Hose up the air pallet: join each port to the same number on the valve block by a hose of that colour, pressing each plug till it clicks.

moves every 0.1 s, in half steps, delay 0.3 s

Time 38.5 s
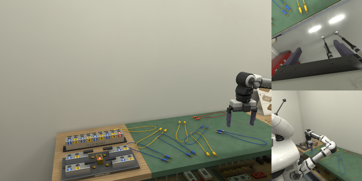C517 R628629509500600499600500510110e711593535

hold
B503499501
B512496505
B524491509
B535487514
B544484517
B552482520
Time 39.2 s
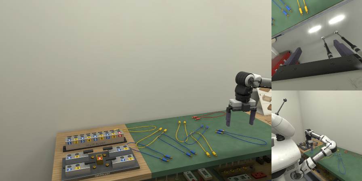C517 R628629511500600500599500511110e711593537

B557480522
B560479524
B560479524
B558480523
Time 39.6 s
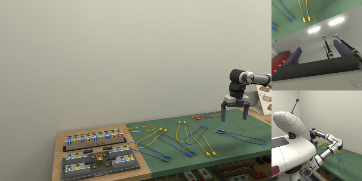C517 R626629528500600500599500516110e709593556

B553481521
B547483518
B538486515
B528490511
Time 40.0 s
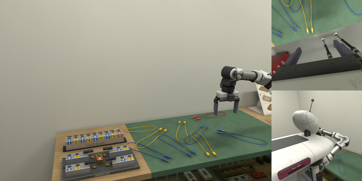C517 R623629549500600499597500523110e703593583

B516494506
hold
hold
hold
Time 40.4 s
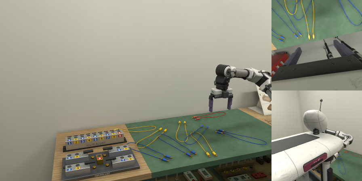C517 R621629561500600499596500527110e699593600

hold
hold
hold
hold
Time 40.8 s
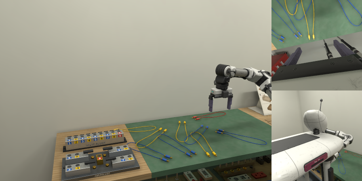C517 R621629561500600499596500527110e699593601

R500498500
R500488500e500488500
R500472500e500472500
R500458500e500460500
R500450500e500454498
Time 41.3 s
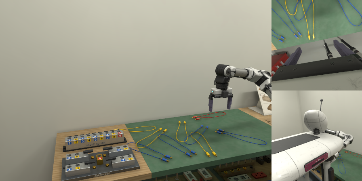C517 R621629561500600499596500527110e699593601

R500452500e500456498
R500458500e500460500
R500462500e500460500
R500462500e500460500
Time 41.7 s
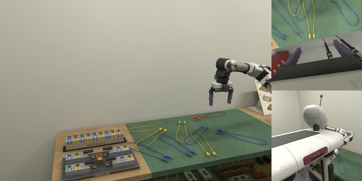C517 R621619561500600499596500527110e699585601

R500470500e500464502
R500484500e500478504
hold
hold
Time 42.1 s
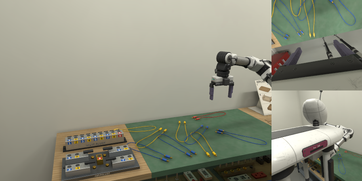C517 R621610561500600499596500527110e698574601

hold
hold
hold
hold
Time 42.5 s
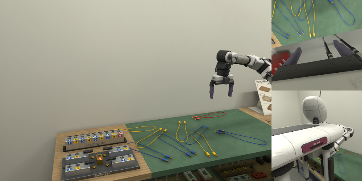C517 R621609561500600499596500527110e698573602

R500502496496500500500
R498504492490500500500e504504502
R496504486484500502500e508504502
R494504482480500503500e510506504
R489506478474500505500e510510504
R487504474470502505500e512514506
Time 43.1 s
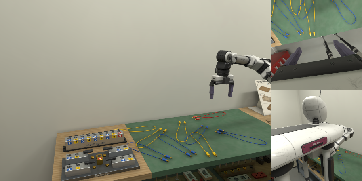C517 R621610560500600496596501527110e699574602

R485498472464504507500e514516508
R481492470458506509500e518518508
R475488469454508513500e520520507
R469478473450510515500e522524509
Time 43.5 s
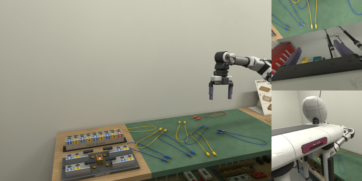C517 R619611556497597478596509526110e701576603

R461468479446516517500e524526509
R456456489443520520500e528526507
R450446505441526522500e530532507
R443436526439532522500e532538509
